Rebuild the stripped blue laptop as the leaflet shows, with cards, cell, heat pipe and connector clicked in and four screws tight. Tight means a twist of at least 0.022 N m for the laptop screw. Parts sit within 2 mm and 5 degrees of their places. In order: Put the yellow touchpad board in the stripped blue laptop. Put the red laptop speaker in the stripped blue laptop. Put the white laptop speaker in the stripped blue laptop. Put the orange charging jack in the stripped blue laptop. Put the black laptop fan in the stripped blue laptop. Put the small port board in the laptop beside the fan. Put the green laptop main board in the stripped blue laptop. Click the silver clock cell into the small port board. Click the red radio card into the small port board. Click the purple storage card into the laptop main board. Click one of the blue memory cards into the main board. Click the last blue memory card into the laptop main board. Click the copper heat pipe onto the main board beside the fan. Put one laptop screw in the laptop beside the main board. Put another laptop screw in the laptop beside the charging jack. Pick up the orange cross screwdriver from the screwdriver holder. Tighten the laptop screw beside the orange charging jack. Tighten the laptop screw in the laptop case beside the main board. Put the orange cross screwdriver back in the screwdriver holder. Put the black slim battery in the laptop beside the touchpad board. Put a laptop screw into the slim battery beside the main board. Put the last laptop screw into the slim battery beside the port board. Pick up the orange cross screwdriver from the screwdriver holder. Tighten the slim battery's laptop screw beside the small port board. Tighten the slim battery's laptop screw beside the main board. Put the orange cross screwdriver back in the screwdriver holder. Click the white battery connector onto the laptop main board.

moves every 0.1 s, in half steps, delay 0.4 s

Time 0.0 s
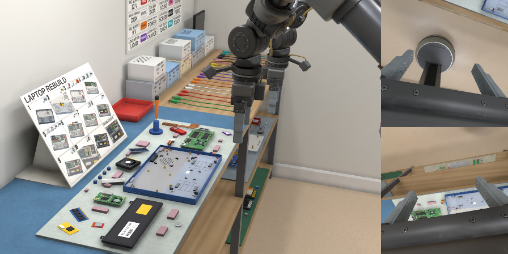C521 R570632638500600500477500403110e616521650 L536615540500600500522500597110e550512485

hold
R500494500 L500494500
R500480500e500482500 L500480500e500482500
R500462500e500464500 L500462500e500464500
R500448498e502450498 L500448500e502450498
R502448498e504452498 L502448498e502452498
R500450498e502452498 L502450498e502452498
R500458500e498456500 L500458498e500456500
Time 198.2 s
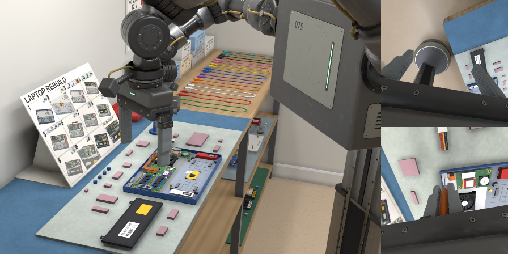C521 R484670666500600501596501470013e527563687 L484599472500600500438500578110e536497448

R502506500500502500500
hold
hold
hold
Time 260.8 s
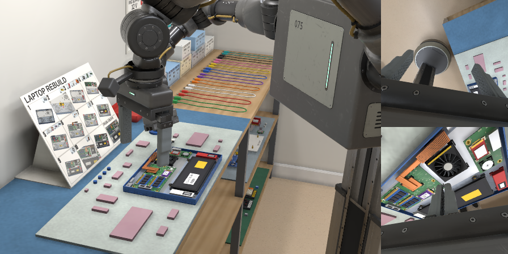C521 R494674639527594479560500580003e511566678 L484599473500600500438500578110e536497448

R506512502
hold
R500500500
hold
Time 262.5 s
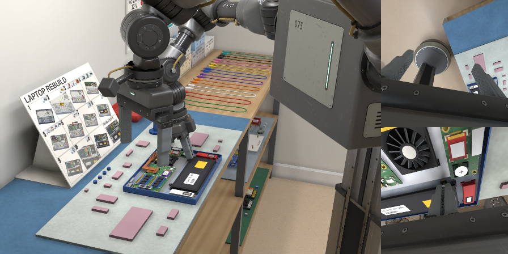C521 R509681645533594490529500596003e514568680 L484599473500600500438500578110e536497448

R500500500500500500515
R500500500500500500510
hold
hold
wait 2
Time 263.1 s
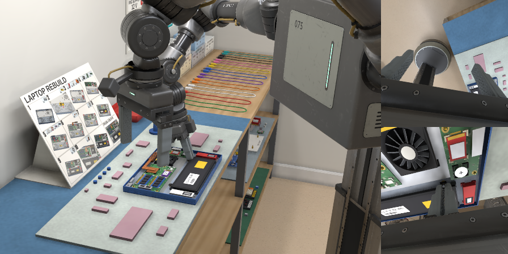C521 R509682645533594490529500596009e513569680 L484599473500600500438500578110e536497448

R500496500
R500490500
R500478500
R502466502
R501454510
R502442524500500500516
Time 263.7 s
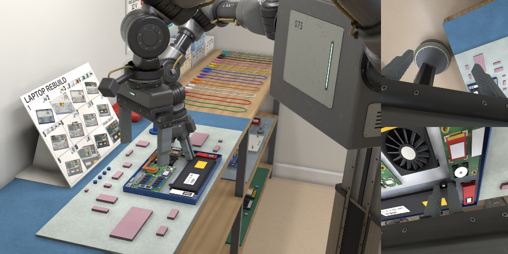C521 R509681645533594490529500596013e513569680 L484599473500600500438500578110e536497448

R504432547
R505424567
R505414581
R505412585
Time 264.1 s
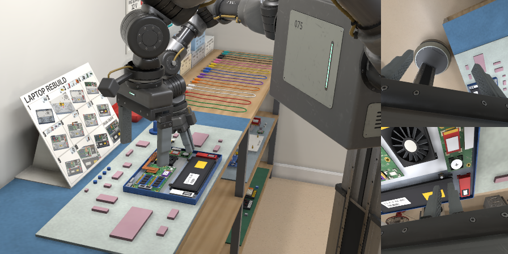C521 R509674646533594490529500596013e517566682 L484599473500600500438500578110e536497448

R498428578502498500500
R488446569502498502500
R478460566504500504500e518478505 Le500502500
R458470577505500512500e506472500 Le500502500
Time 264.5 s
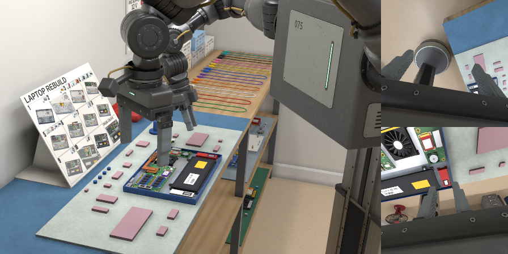C521 R510658660532594490529500596029e530560689 L484599473500600500438500578110e536497448

R438482589507500517500e494474496
R418490598506500523500e484484495
R412498599508500525500e477492490
R408500599510500527500
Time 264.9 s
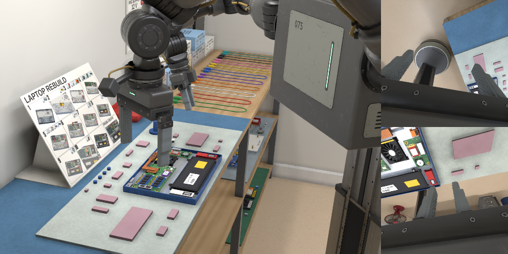C521 R507647674530595491529500596029e539557692 L484599473500600500438500578110e536497448

R412502595510500525500
R425504578508500523500
R445510560507498517500
R465514537505498510500
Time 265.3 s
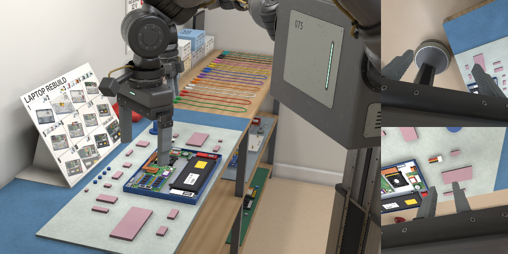C521 R491646693515599495529500596029e536553691 L484599473500600500438500578110e536497448

R482514519503500506500
R494510505
hold
hold
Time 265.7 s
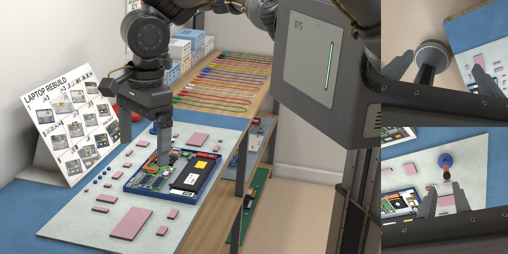C521 R478647708502600499528500596029e531556689 L484599473500600500438500578110e536497448

hold
hold
R500512500
R500528500498500500500
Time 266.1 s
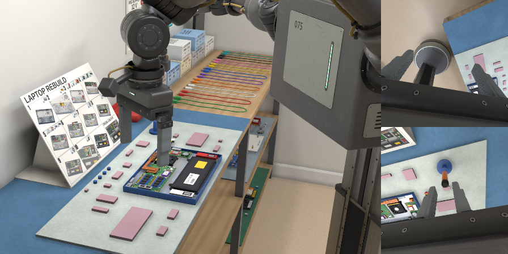C521 R476649709500600500528500596029e529558688 L484599473500600500438500578110e536497448

R500554500
R498572500498500498500
R498582502498500498500
R498580502498500500490
R500560502498500500500
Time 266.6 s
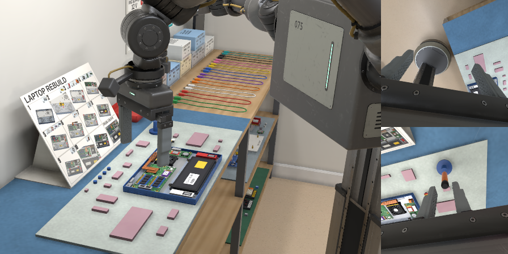C521 R476651709500600500528500596029e529558688 L484599473500600500438500578110e536497448

R500540500
R500522498
R502512500
hold
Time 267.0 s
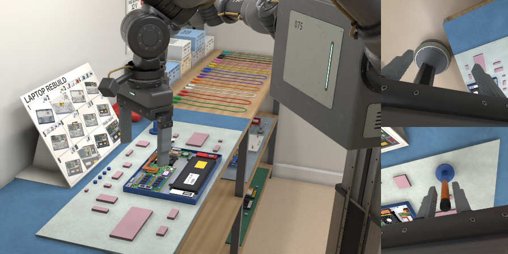C521 R476666710501600498528501596027e523566685 L484599473500600500438500578110e536497448

hold
R498502498500500500480
hold
hold
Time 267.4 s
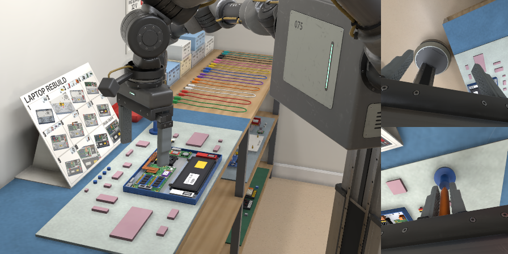C521 R476672710502600498529502596019e520570683 L484599473500600500438500578110e536497448

R500502500
hold
hold
R500486500
